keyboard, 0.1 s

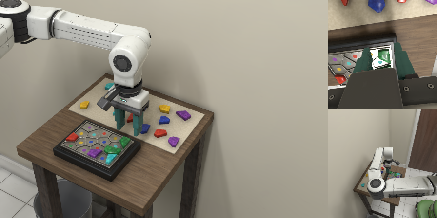R -62 761 861, 0 100 0, 89 0 -45, 42. Base. Camera 836, 3 63 78, 100 -4 0

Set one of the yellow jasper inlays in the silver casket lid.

> d14 f1 w22 q2 z3
